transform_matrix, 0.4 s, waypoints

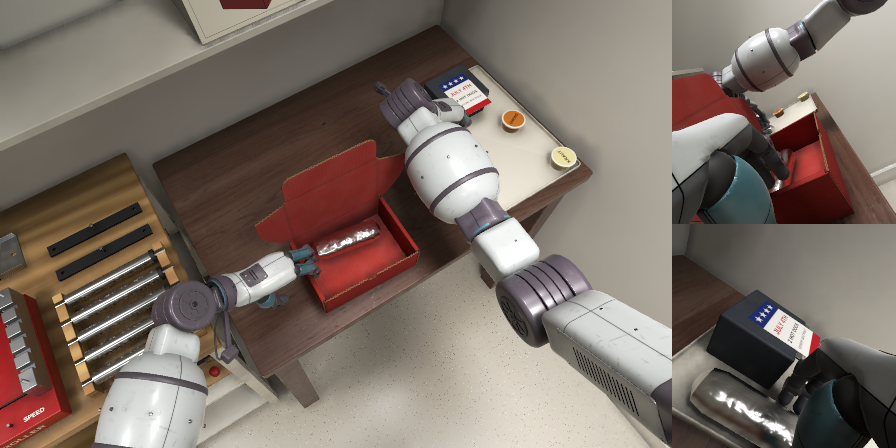R 784 -459 788, 0 -4 -100, 0 -100 4, 58, tips 22 19 153, 30 97 155, 5 97 154. L 619 16 837, 4 -36 -93, -14 92 -36, 62, tips 21 -17 153, 30 -99 155, 6 -100 154. Base. Camera 263 86 1754, 42 -20 -89, -51 -86 -5
right matrix: 1.000 -0.003 -0.001 0.784 -0.003 -0.999 -0.038 -0.459 -0.001 0.038 -0.999 0.788; gripper: 0.058; thumb: 0.022 0.019 0.153; index: 0.030 0.097 0.155; middle: 0.005 0.097 0.154
left matrix: -0.989 -0.142 0.037 0.619 -0.146 0.923 -0.357 0.016 0.017 -0.359 -0.933 0.837; gripper: 0.062; thumb: 0.021 -0.017 0.153; index: 0.030 -0.099 0.155; middle: 0.006 -0.100 0.154
base: 0.000 0.000 0.000

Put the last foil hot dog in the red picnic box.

right matrix: 1.000 -0.002 0.003 0.784 -0.002 -0.999 -0.038 -0.459 0.003 0.038 -0.999 0.784; gripper: 0.055; thumb: 0.022 0.021 0.153; index: 0.030 0.095 0.155; middle: 0.005 0.095 0.154
left matrix: -0.990 -0.137 0.038 0.619 -0.142 0.919 -0.367 0.017 0.016 -0.369 -0.929 0.837; gripper: 0.063; thumb: 0.022 -0.017 0.153; middle: 0.006 -0.099 0.154
base: 0.000 0.000 0.001
